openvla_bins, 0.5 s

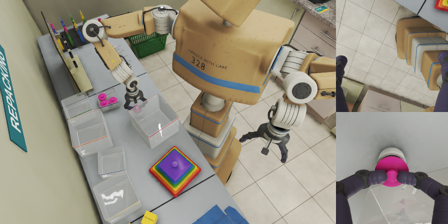R -166 -19 1285, 4 55 83, 96 -26 13, 12, tips 0 -15 130, 0 14 130. L 329 130 828, 4 55 83, -85 -42 32, 126, tips 0 75 146, 0 -74 147. Base. Camera 1925, -4 -55 -83

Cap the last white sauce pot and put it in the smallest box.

129 137 141 127 128 130 0 128 128 128 128 128 128 128 128 128 128 128 128 255 128 128 128 128 128 128 128 128 128
